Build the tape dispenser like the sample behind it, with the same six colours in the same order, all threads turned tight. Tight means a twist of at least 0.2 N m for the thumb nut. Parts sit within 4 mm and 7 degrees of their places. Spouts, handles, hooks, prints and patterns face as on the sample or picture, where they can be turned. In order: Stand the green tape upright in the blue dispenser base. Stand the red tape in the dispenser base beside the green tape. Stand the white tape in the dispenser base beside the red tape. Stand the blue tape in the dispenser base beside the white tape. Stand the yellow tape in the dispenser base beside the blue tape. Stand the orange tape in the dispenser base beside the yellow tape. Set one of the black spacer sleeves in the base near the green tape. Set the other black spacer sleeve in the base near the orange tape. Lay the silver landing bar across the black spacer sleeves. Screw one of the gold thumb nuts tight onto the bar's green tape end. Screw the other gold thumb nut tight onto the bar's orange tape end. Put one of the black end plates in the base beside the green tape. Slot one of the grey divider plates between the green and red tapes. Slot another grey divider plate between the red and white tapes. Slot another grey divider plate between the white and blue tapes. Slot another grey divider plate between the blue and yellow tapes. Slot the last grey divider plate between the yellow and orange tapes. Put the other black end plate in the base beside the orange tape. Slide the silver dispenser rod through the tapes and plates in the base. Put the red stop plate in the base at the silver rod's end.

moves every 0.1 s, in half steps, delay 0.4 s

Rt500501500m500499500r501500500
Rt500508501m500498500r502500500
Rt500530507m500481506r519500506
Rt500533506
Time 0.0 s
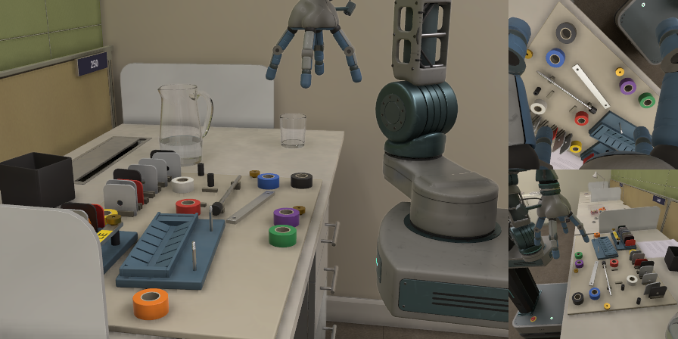C516 R529545591500600500477500403161t500407658i593500658m500593658r407500658e573488542

Rt500529503m500481505r519500505
Rt500518499m500483503r519500503
Rt500513497m500487502r519500503
Rt500511496m500489500r519500501
Rt500511495m500493500r519500500
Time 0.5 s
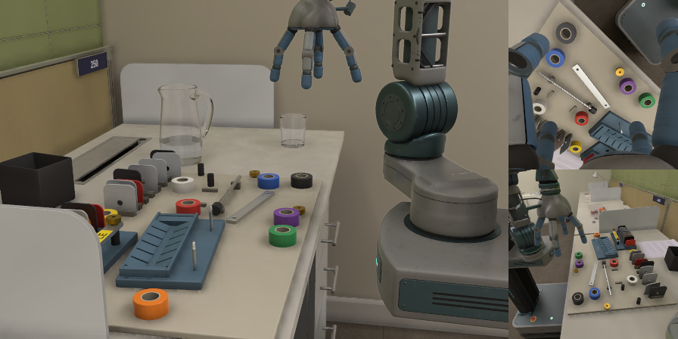C516 R529545591500600500477500403122t500437664i593500658m500578663r422500663e573488542

Rm500494499r519500499
Rm500494499r519500498
Rm500494499r519500497
Rm500494499r518500496
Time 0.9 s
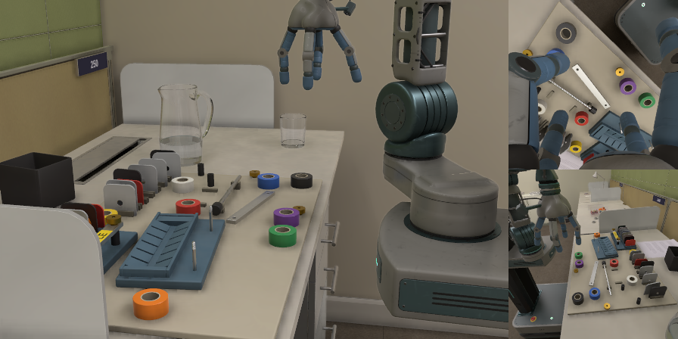C516 R529545591500600500477500403091t500454661i593500658m500563665r442500666e573488542

Ri499500500m500494499r518500495
Ri498500500m500494498r518500494
Ri481500506m500495498r517500493
Rm500495498r517500492
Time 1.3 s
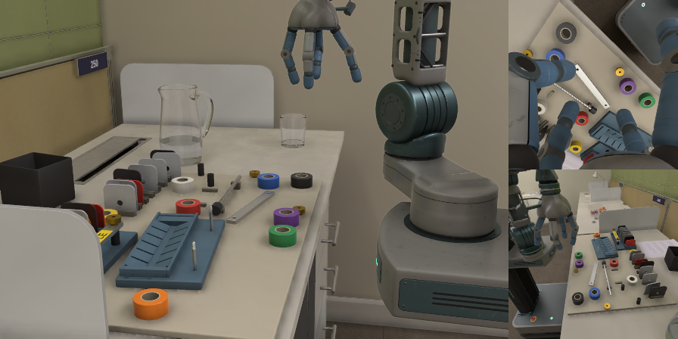C516 R529545591500600500477500403076t500461657i593500658m500556664r464500664e573488542

Ri481500505m500495498r516500491
Ri481500503m500494498r516500490
Ri481500502m500495497r515500489
Ri481500501m500495497r514500488
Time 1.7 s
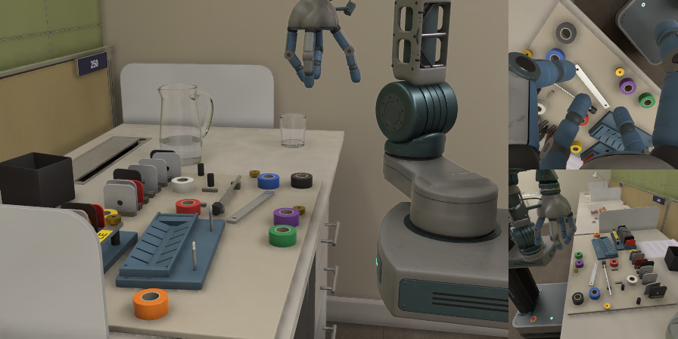C516 R529545591500600500477500403068t500461657i584500661m500548662r488500656e573488542

Ri481500500m500497498r513500488
Ri481500499r511500488
Ri481500498r508500490
Ri481500497r505500492
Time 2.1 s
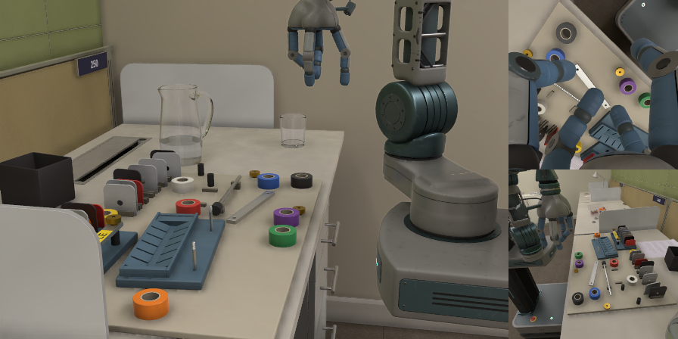C516 R529545591500600500477500403062t500461657i564500665m500542659r505500646e573488542

Ri482500496r503500493
Ri482500495r503500493
R500494500i482500494r502500494
R500482500i483500493r502500494e500482500
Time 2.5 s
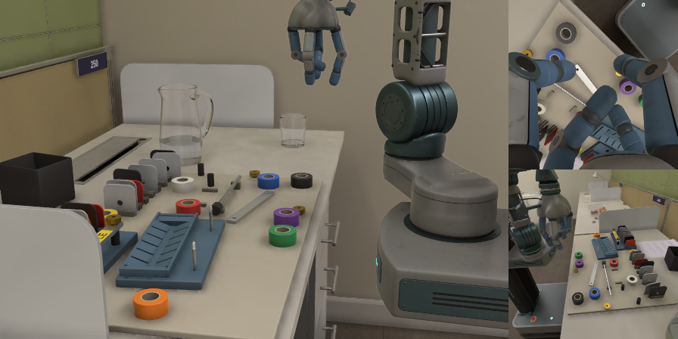C516 R529545591500600500477500403059t500461657i541500664m500539657r519500632e573488542

R500466500i483500492r502500493e498464501
R500450500i483500492r503500492e501454497
R500442500i483500492r503500492e506454493
R500442500i484500492r504500491e505454496
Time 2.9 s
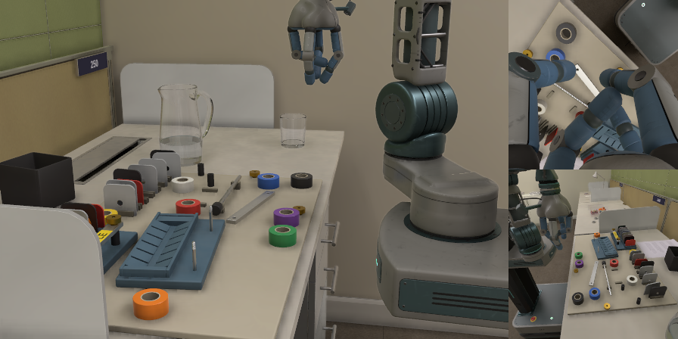C516 R529544591500600500477500403059t500461657i522500660m500539657r522500625e573488542

R500448500i484500491r504500490e502454499
R500452500i484500491r503500490e498456501
R500456500i484500491r503500491e495456504
R499466498i485500490r502500491e493456509
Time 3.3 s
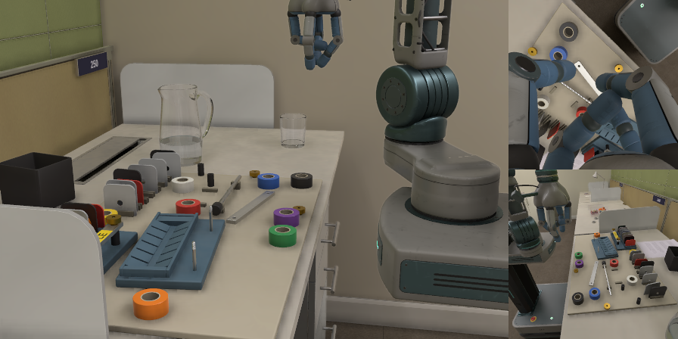C516 R529534591500600501477501403059t500461657i516500657m500539657r521500619e574477541

R500482500i485500490r501500492e494476507
Ri486500489r500500493
Ri486500488
Ri487500488
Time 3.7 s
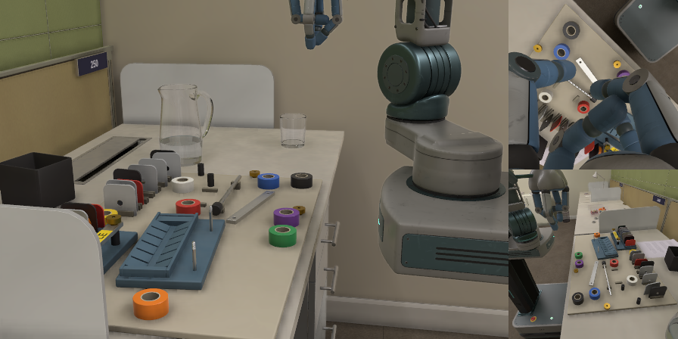C516 R529525591500600501477501403059t500461657i507500652m500539657r523500609e573470541

Ri488500487
Ri495500493
Ri491500488
Ri490500487r501500500
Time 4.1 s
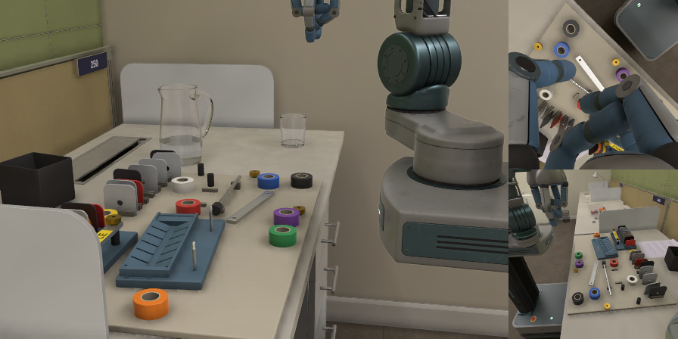C516 R529523591500600500477500403059t500461657i492500641m500539657r524500600e573467542

Ri490500487
Ri492500487
Ri492500488
Ri493500488
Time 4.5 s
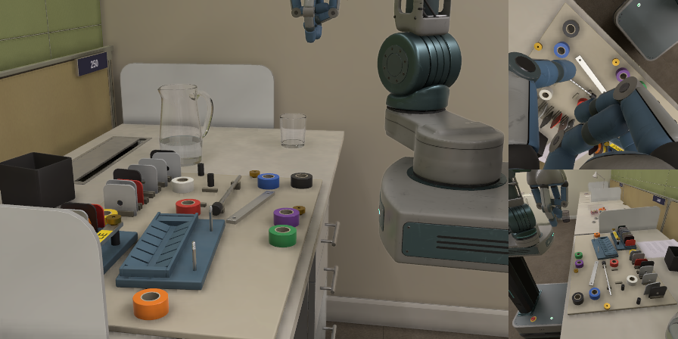C516 R529523591500600500477500403059t500461657i486500633m500539657r522500598e573467542

Ri493500488
Ri493500488
Ri493500488
hold
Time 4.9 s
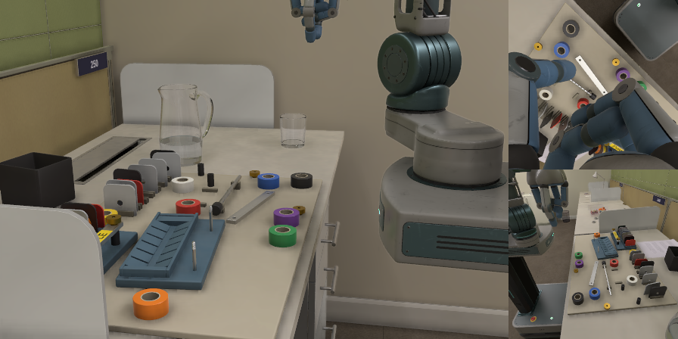C516 R529523591500600500477500403059t500461657i482500626m500539657r522500596e573467542

Ri494500488
hold
Ri494500488
Ri493500487e512500503
Re522500506
Re526500504
Re525500502
hold
Re518500501
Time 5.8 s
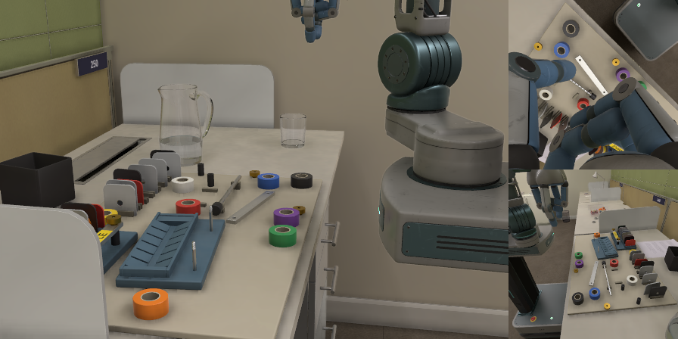C516 R529523591500600500477500403059t500461657i482500623m500539657r522500595e574467542

hold
Re516500502
hold
Re512500501
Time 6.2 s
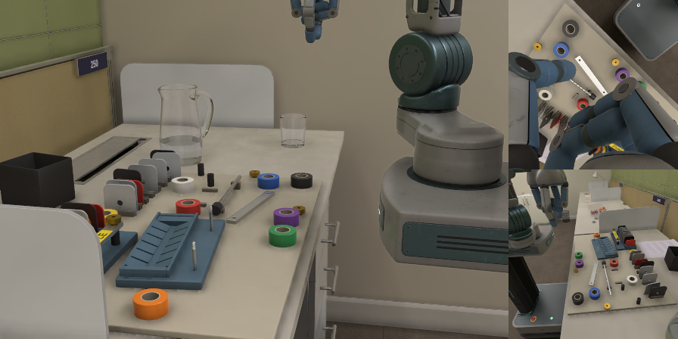C516 R529523591500600500477500403059t500461657i482500623m500539657r522500595e578467543

R497506493500502500500
R492534466500514500500e522500495
R484560444500526500500
R483574431500530500500
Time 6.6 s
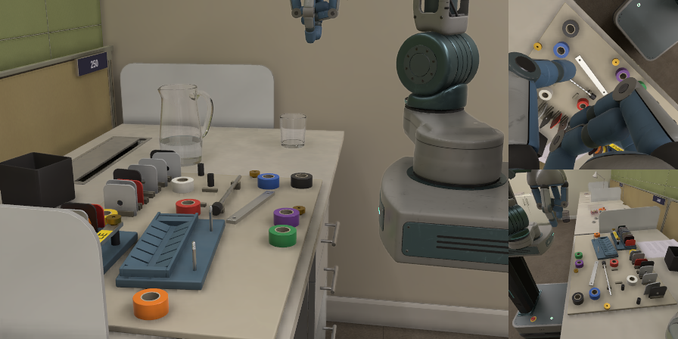C516 R529523591500600500477500403059t500461657i482500623m500539657r522500595e581467543

R480576428500530500500
R480576430500530500500
R482574429501530502500
R482576429501530502500
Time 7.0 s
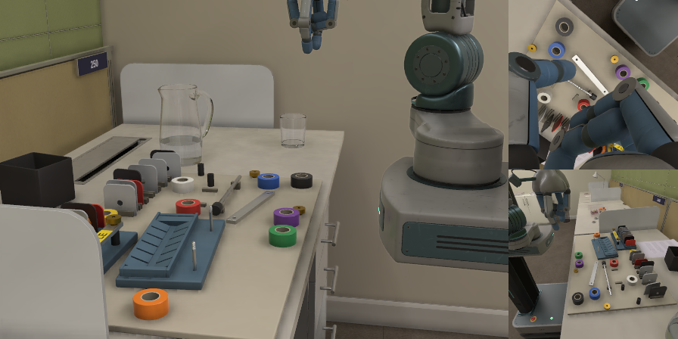C516 R527530585500600500467500405059t500461657i482500623m500539657r522500595e585467542

R480576430498530501500
R480576430498530501500
R480574430498530501500
R482574429498530501500e463498516
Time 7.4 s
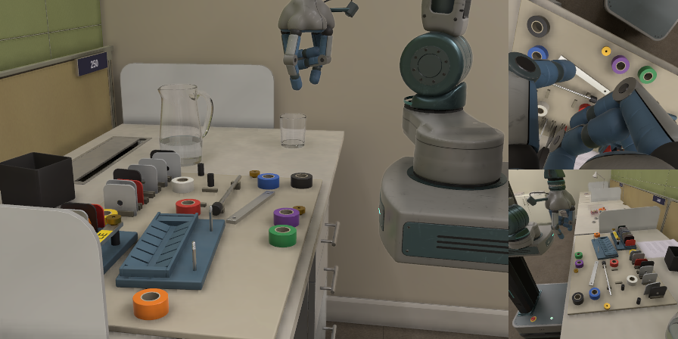C516 R523546570500600501447501415059t500461657i482500623m500539657r522500595e587467539

R480574430498530501500e453496516
R483576431498530501500e442500508
R480576430501530502500e434506498
R480576430501530502500e431512487
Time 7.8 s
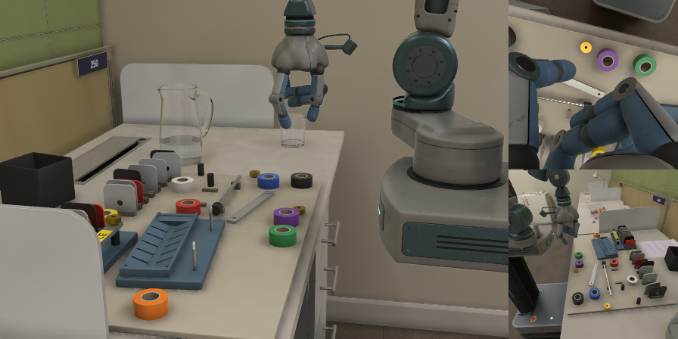C516 R519565553500600500428501430059t500461657i482500623m500539657r522500595e580467541

R482572434498530501500e426520480
R484566437498528501500e432520475
R484558448498522501500e443522475
R488540464499516503500e461516480
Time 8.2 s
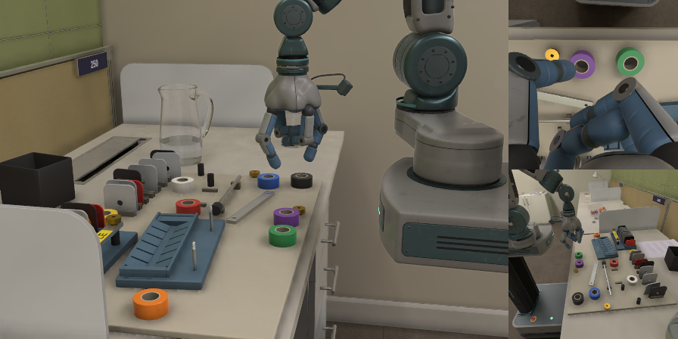C516 R515579540501600501416501446059t500461657i482500623m500539657r522500595e570467542

R495524478499510503500
R496510491
hold
hold
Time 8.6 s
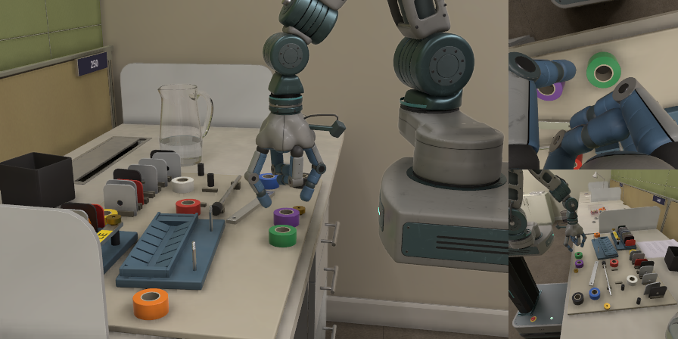C516 R512593527501600501407501463059t500461657i482500623m500539657r522500594e555472537

R500500500
R500506500
R500528500
R500548500499500498500
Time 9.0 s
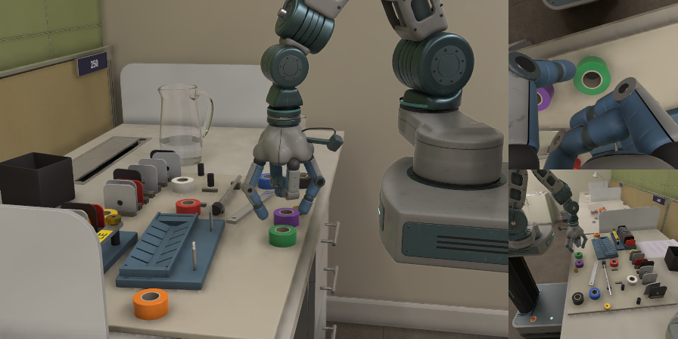C516 R511597524500600500406500467059t500461657i482500623m500539657r522500594e552473535

R500546500
R500530500
R500520500
R500514500
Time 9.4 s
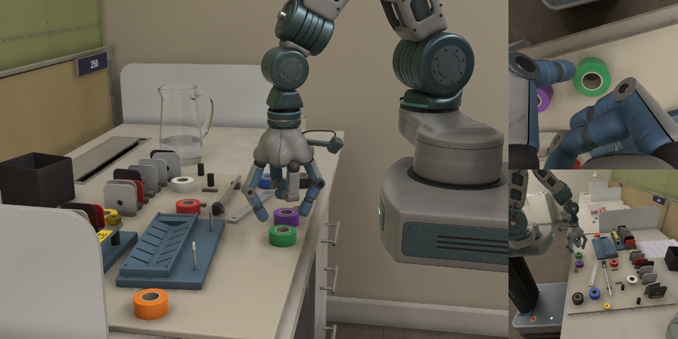C516 R511600524500600500406500467059t500461657i482500623m500539657r522500594e547475534

R500508500
hold
hold
Rt500502500m500498500
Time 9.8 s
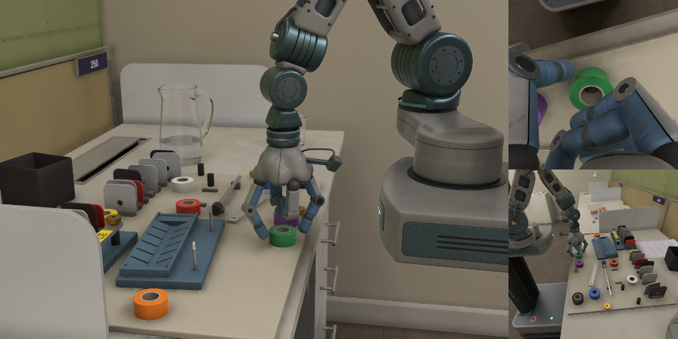C516 R511607524501600500406501467059t500461657i482500623m500539657r522500594e543478533

Rt500506500m500493500
Rm500494500
hold
Rt500502500m500497500
Rt500503500m500496500
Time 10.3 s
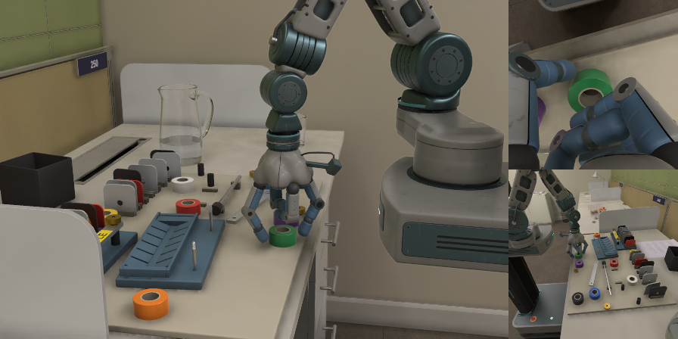C516 R511608524501600500406500467059t500462657i482500623m500539657r522500594e542478533

Rt500504500m500494500
Rt500504499m500493499
Rt500505498m500492498
Rm500491497
Rt500505497m500491496
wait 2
R495460498498502501500
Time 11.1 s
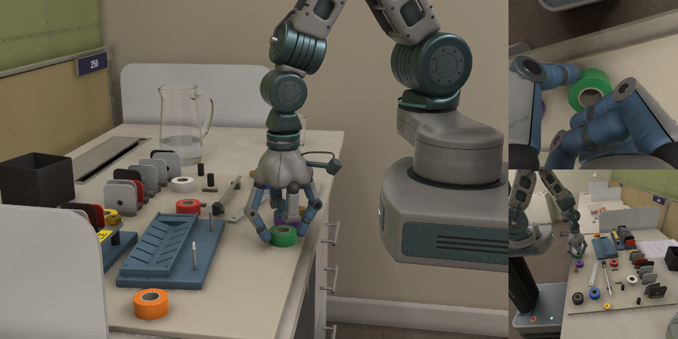C516 R511607524500600500406500467048t500467658i482500623m500533659r522500594e542478533

R483426492494504501500
R458436479483510501500
R430468465473514499500
R414488459467516499500
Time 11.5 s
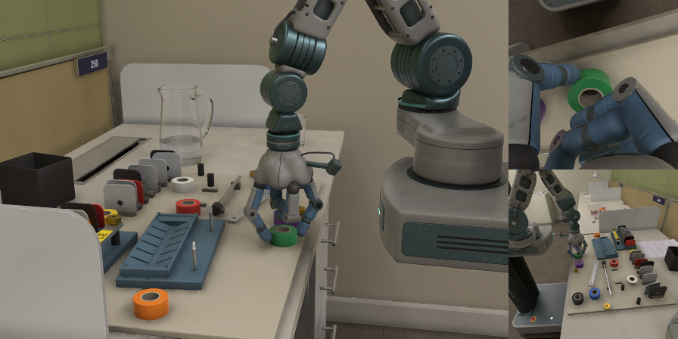C516 R511607524501600500406501467047t500467657i482500623m500533658r522500594e542478533

R414494457467518499500
R414496459467518499500
R412498458464518498500e434540524
R414498457463518496500e432546525
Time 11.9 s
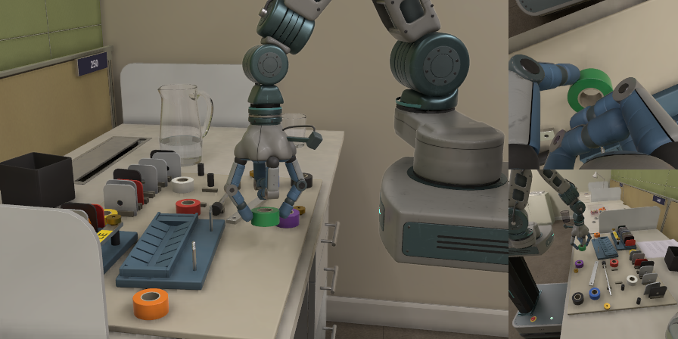C516 R500596518500599486403496475047t500467657i482500623m500533658r522500594e546475537

R414498457463518496500e430550524
R414498457465518495500e426554521
R414500457465516496500
R422498462467514495500
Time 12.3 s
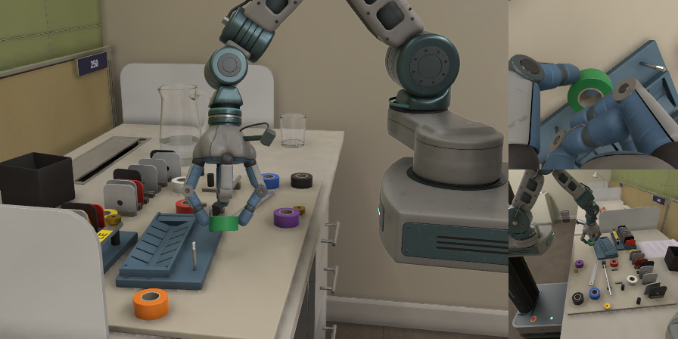C516 R480595508498592460401494491047t500467657i482500623m500533658r522500594e529484542

R433500466472512495500
R454500474480510498500
R471500484487506499500
R486498493
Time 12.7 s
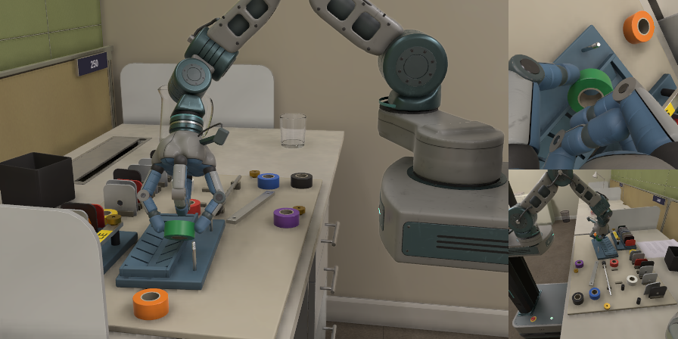C516 R464594499496581442400497502047t500467657i482500623m500533658r522500594e517492545

hold
hold
hold
R500516500500502500500
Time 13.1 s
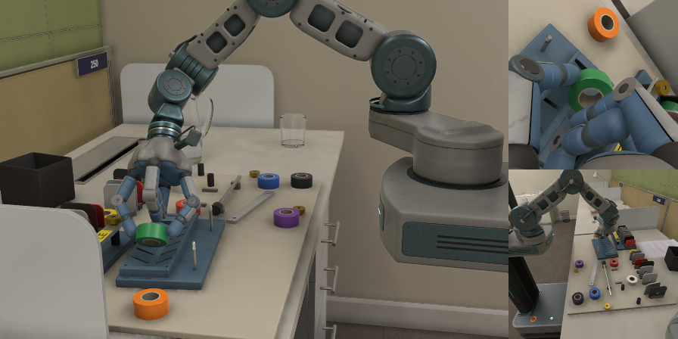C516 R455594495495573432400500508047t500467657i482500623m500533658r522500594e507500547

R499530498
R499530498
R498522501
R501510508
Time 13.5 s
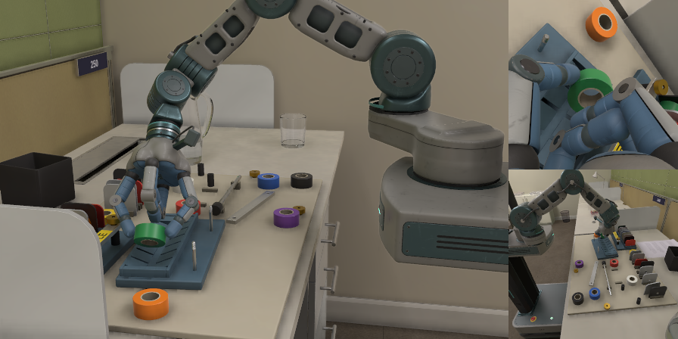C516 R455594494494573432400500508047t500467657i482500623m500533658r522500594e507501547

R503502516
R503502521
R502504521
R502506519
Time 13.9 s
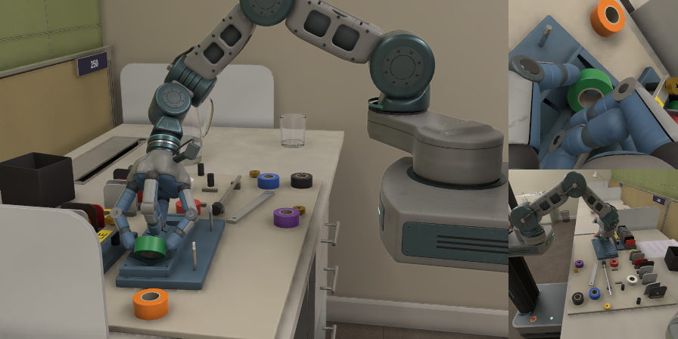C516 R455600494494573432400500509047t500467657i482500623m500533658r522500594e505504547

R502510519
R501508513
hold
hold
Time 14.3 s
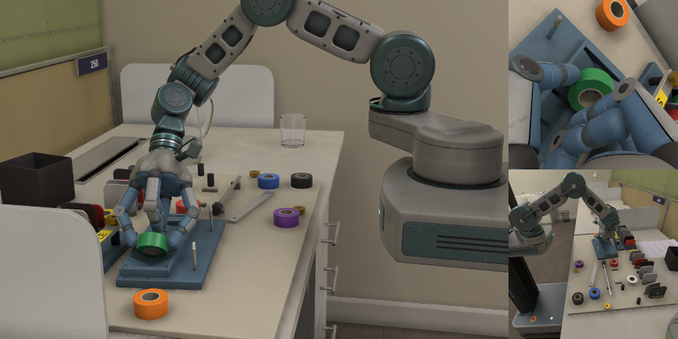C516 R455600498494573432400500509047t500467656i482500623m500533657r522500594e505504549

hold
R502504504
R501504506
R501506508
R501506508
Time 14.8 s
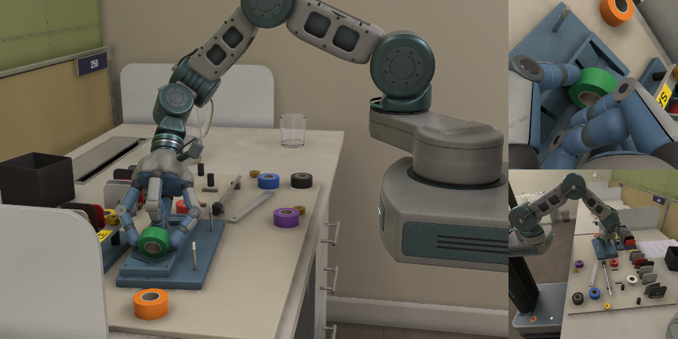C516 R455601500494573432400500509047t500467656i482500623m500533657r522500594e506505551

R501506508
R501506506
hold
R501502502
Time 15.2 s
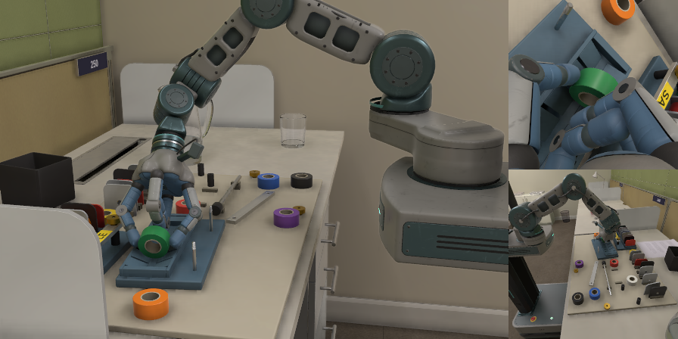C516 R455601502494573432400500509047t500467656i482500623m500533657r522500594e506506552

hold
hold
R500492500
R501484497
R499482477
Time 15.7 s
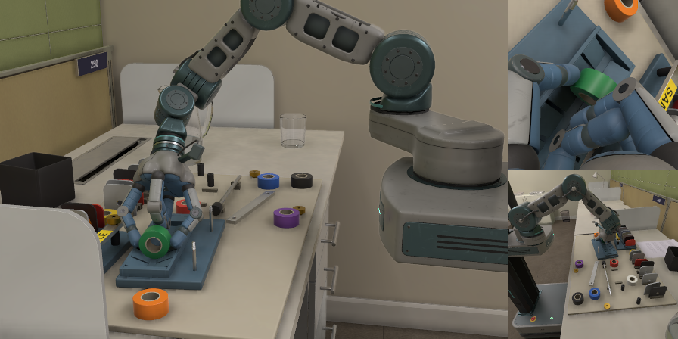C516 R456602503494573432400500509047t500467656i482500623m500533657r522500594e506506552

R495488454500498500500
R494498441
R496504445500498500500e493504468
R496512467
R500518489
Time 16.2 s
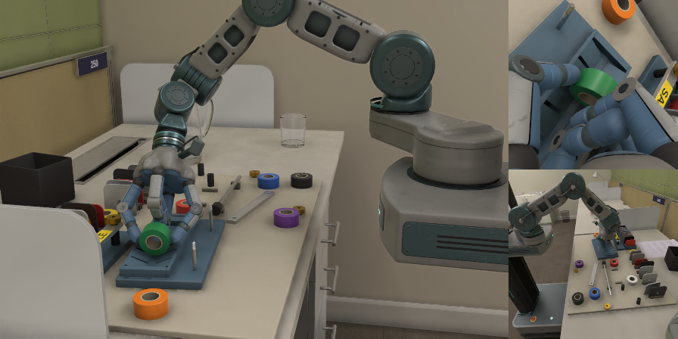C516 R456600501494573432400500509047t500467656i482500623m500533657r522500594e506504551

hold
R500504500
hold
hold
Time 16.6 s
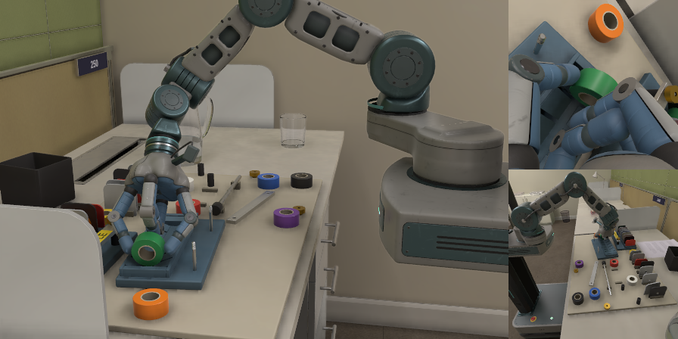C516 R455600491495573432400500507047t500467656i482500623m500533657r522500594e504505545

Rt500496500m500508500
Rt500494500m500510500
Rt500493500m500510499
Rt500497501m500504500
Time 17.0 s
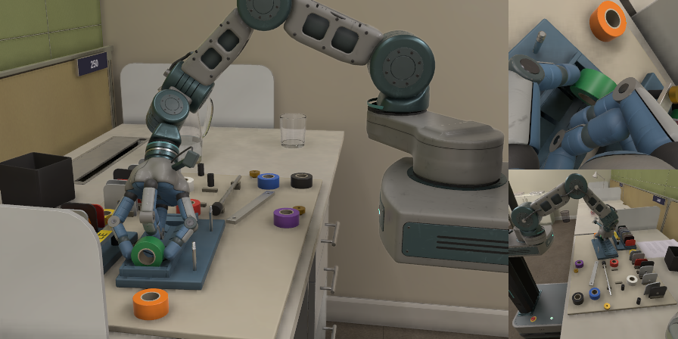C516 R455602491495573432400500508047t500467656i482500623m500533657r522500594e503506545

Rt500500501m500498500
hold
Rm500497500
hold
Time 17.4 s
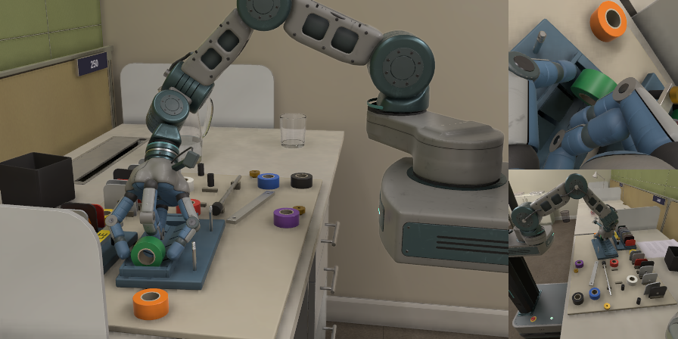C516 R455602491495573432400500508063t500461656i482500623m500542657r522500594e503506545

hold
R502462519503498501500t500499500
R504428540507496501500
R508438568516490506500
R511476589526482510500
